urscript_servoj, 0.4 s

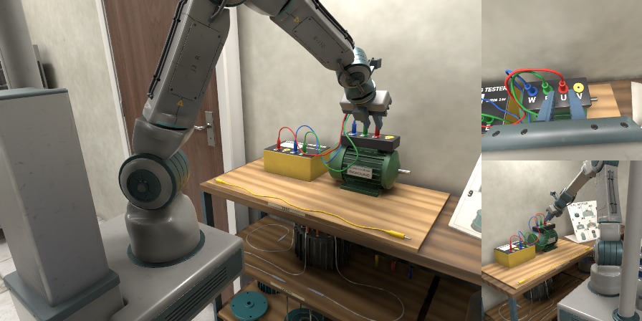R joints 61 20 32 109 36 17 -60, 594 -269 210, 70 -6 -71, -8 -100 0, 22. Torso joints 523. Camera -292 -500 406, 74 59 -31, 61 -79 -6
servoj([1.0626, 0.3470, 0.5650, 1.8984, 0.6233, 0.2934, -1.0476])
rq_move(204)
set_torso([0.523])

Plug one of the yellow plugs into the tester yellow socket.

servoj([0.9139, 0.1542, 0.4073, 1.9857, 0.4724, 0.4892, -0.5993])
